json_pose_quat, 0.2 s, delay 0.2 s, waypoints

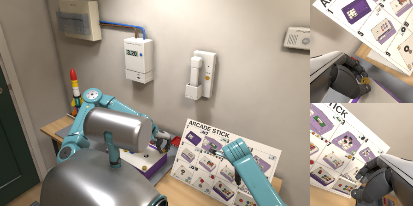R 443 -344 202, 0 0 -100, 96 -26 0, 25, tips 15 27 124, 24 67 126, 6 67 125. L 513 65 94, 0 1 -100, -95 32 1, 13, tips 15 -32 124, 24 -61 125, 6 -60 124. Base. Camera -229 -458 842, 70 54 -46, 61 -79 -1
{"right": {"position": [0.443, -0.344, 0.202], "rotation": [0.001, 0.795, 0.607, 0.002], "gripper": 0.025, "thumb": [0.015, 0.027, 0.124], "index": [0.024, 0.067, 0.126], "middle": [0.006, 0.067, 0.125]}, "left": {"position": [0.513, 0.065, 0.094], "rotation": [0.002, -0.583, 0.813, 0.004], "gripper": 0.013, "thumb": [0.015, -0.032, 0.124], "index": [0.024, -0.061, 0.125], "middle": [0.006, -0.060, 0.124]}, "base": [0.000, 0.000, 0.000]}

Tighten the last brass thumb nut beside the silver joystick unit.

{"right": {"position": [0.444, -0.344, 0.203], "middle": [0.006, 0.067, 0.126]}, "left": {"rotation": [0.002, -0.095, 0.996, 0.003], "gripper": 0.000, "thumb": [0.016, -0.044, 0.120], "index": [0.022, -0.054, 0.123], "middle": [0.006, -0.058, 0.123]}}
